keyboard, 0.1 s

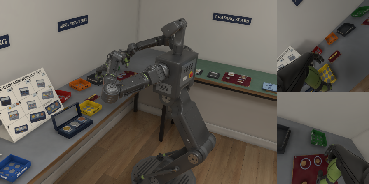R -63 838 2144, 0 100 1, -45 -1 89, 34, tips 15 13 109, 15 80 110, 7 44 74, -10 40 66, -21 39 60. L -175 742 1614, 1 100 0, 82 -1 -57, 77, tips 15 -1 125, 24 -93 125, 6 -93 126, -10 -40 66, -22 -39 60. Base. Camera 944, 3 45 89, 100 -6 0

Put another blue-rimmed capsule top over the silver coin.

R> a1 f10 w9 q4 L> x1
